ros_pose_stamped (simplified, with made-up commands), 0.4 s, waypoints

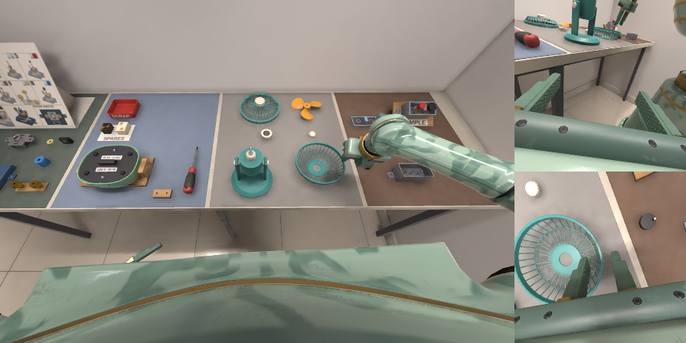R 434 -330 96, 32 -7 -95, -23 -97 0, 32. L 162 256 10, 55 -84 -7, -84 -54 -4, 110. Base. Camera 110 -4 624, 49 -3 -87, -6 -100 0
right_pose: {position: {x: 0.4341, y: -0.3304, z: 0.0956}, orientation: {x: 0.980, y: -0.112, z: 0.164, w: 0.019}}
right_gripper: {position: 0.0320}
left_pose: {position: {x: 0.1624, y: 0.2557, z: 0.0101}, orientation: {x: 0.637, y: -0.362, z: 0.605, w: 0.311}}
left_gripper: {position: 0.1100}
base: {forward: 0.0000, left: 0.0000, turn_left: 0.000}

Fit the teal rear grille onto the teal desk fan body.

right_pose: {position: {x: 0.4373, y: -0.3299, z: 0.0492}, orientation: {x: 0.980, y: -0.112, z: 0.164, w: 0.020}}
left_pose: {position: {x: 0.1625, y: 0.2556, z: 0.0099}, orientation: {x: 0.637, y: -0.362, z: 0.605, w: 0.311}}
